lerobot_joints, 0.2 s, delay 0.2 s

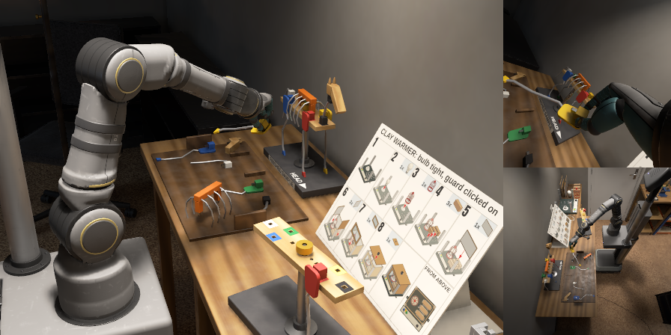R joints -17 10 16 110 -89 -7 89, 490 318 240, 26 34 -91, 75 53 41, 5, tips 13 27 104, 13 51 105, 6 38 53. Torso joints 574. Base. Camera 43 -902 761, 29 85 -44, 95 -32 0
{"j1.pos": -16.7, "j2.pos": 9.6, "j3.pos": 15.7, "j4.pos": 110.0, "j5.pos": -88.8, "j6.pos": -7.2, "j7.pos": 89.4, "grip.pos": 6, "thumb_x.pos": 13.0, "thumb_y.pos": 27.2, "thumb_z.pos": 103.8, "index_x.pos": 13.0, "index_y.pos": 51.4, "index_z.pos": 105.1, "middle_x.pos": 5.8, "middle_y.pos": 37.7, "middle_z.pos": 53.2, "t1.pos": 574.5, "forward.pos": 0.0, "left.pos": 0.0, "turn_left.pos": 0.0}

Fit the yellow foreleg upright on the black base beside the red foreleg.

{"j1.pos": -6.6, "j2.pos": 5.4, "j3.pos": 8.2, "j4.pos": 108.9, "j5.pos": -93.8, "j6.pos": -26.6, "j7.pos": 74.0, "grip.pos": 0, "thumb_x.pos": 16.3, "thumb_y.pos": 51.5, "thumb_z.pos": 93.7, "index_x.pos": 17.8, "index_y.pos": 27.4, "index_z.pos": 93.6, "middle_x.pos": 5.8, "middle_y.pos": 37.8, "middle_z.pos": 53.2, "t1.pos": 574.5, "forward.pos": 0.0, "left.pos": 0.0, "turn_left.pos": 0.0}
